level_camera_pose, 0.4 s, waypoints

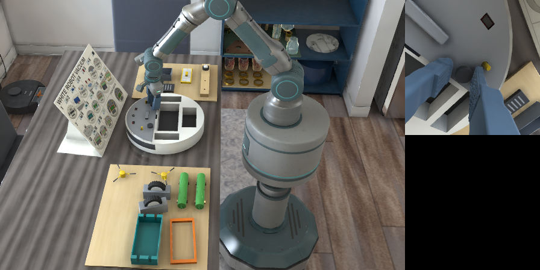R -201 1261 1603, -10 98 18, -48 -20 85, 30. Base. Camera 2103, 1 67 74, 100 -2 0
R450815651490598518452480585030 B500500500

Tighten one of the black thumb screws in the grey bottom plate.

R449813650482598509414480546031
